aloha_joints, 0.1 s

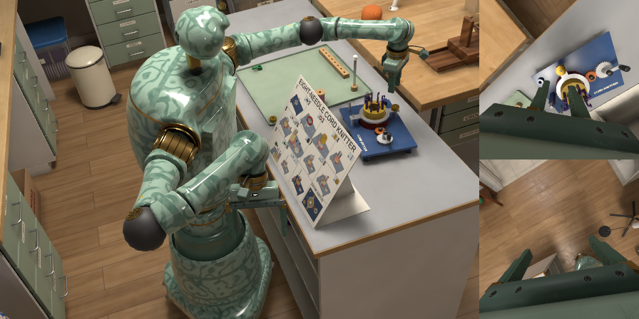R joints 156 77 -125 137 -146 148 -113, 344 -399 283, 10 -41 -91, -96 -26 1, 110. L joints 98 39 -81 51 123 -116 31, 630 382 171, 1 -1 -100, -35 -94 1, 37. Torso joints 281. Base. Camera 611 -1132 1241, -27 69 -68, 96 25 -12
[1.706, 0.679, -1.408, 0.896, 2.148, -2.032, 0.536, 0.33, 2.731, 1.341, -2.174, 2.383, -2.546, 2.577, -1.973, 1.00, 0.281, 0.000, 0.000, 0.000]

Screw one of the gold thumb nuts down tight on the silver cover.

[1.711, 0.675, -1.431, 0.890, 2.150, -2.010, 0.716, 0.33, 2.731, 1.340, -2.174, 2.383, -2.546, 2.577, -1.972, 1.00, 0.281, 0.000, 0.000, -0.001]
